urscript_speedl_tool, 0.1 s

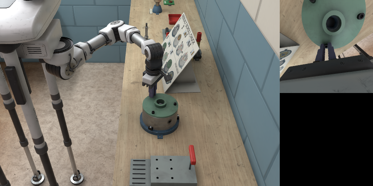R 58 838 1030, 0 100 0, -53 0 -85, 12. Base. Camera 957, 0 63 78, 100 0 0

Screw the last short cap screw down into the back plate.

speedl(in_tool([-0.009, 0.005, 0.001, 0.05, 0.04, 0.87]), a=5)
rq_move(193)
set_base([0.000, 0.000, 0.00])
